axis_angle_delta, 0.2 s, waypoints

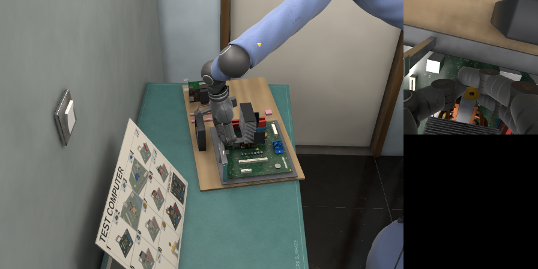R 879 37 863, -15 -3 -99, 36 -93 -3, 0, tips 0 -15 175, 15 -6 171, -15 18 177. Base. Camera 830 1217 1939, 8 -74 -67, -100 -9 -3

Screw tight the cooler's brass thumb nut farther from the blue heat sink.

position: 0.2 -0.3 0.1; rotation: 0.01 0.01 -1.00 8.7; thumb: 0.0 2.8 -1.6; index: 0.0 -1.0 -0.6; middle: 0.0 -2.9 -1.3
base: 0.0 0.0 0.0
